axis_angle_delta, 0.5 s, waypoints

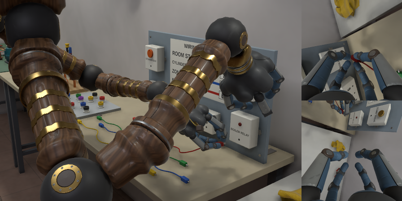R 567 -520 345, 72 24 -66, 66 -53 53, 37, tips 0 -28 179, 28 0 178, 0 28 178, -28 0 178. L 685 -271 110, 70 -30 -65, -70 -47 -53, 20, tips 0 22 177, 18 0 177, 0 -18 177, -21 -1 178. Base. Camera -176 -1100 632, 54 78 -30, 82 -57 -1

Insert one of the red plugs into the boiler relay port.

right position: 0.0 0.0 0.0; gripper: 3.7; index: 0.0 0.0 0.0; middle: 0.0 0.0 0.0; ring: 0.0 0.0 0.0
left position: 3.5 0.1 -0.6; rotation: 0.00 -0.01 1.00 25.5; gripper: 1.9; thumb: 0.0 -0.2 -0.1; index: 0.0 0.0 0.0; middle: 0.0 0.0 0.0; ring: 0.3 0.2 -0.1
base: 0.0 0.0 0.0
